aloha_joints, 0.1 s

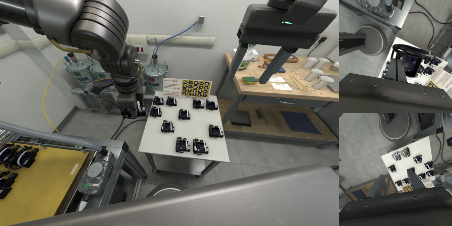R joints 162 35 -113 126 -73 59 -157, 331 -238 1307, 0 0 -100, 42 91 0, 62. L joints 126 8 -108 116 -68 28 102, 424 78 1118, 1 8 -100, 100 -8 0, 2. Torso joints 774. Base. Head -9 51. Camera 126 -13 1463, 62 -10 -78, -17 -99 0
[2.203, 0.145, -1.879, 2.030, -1.192, 0.484, 1.782, 0.02, 2.825, 0.610, -1.973, 2.200, -1.279, 1.024, -2.747, 0.56, 0.774, 0.000, 0.000, 0.000, -0.166, 0.895]

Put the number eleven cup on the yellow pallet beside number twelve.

[2.204, 0.145, -1.878, 2.032, -1.192, 0.483, 1.784, 0.00, 2.826, 0.611, -1.971, 2.202, -1.278, 1.025, -2.745, 0.56, 0.774, 0.000, 0.000, 0.125, -0.168, 0.894]
